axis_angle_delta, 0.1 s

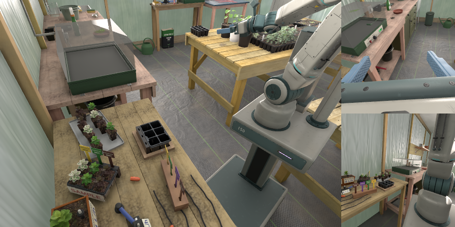R -44 -379 391, 8 -95 -31, -100 -9 0, 110. Camera 861 200 682, -53 -57 -63, -74 67 1

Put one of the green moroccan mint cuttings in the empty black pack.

position: 1.3 -1.0 0.0; rotation: 0.38 -0.25 0.89 2.9
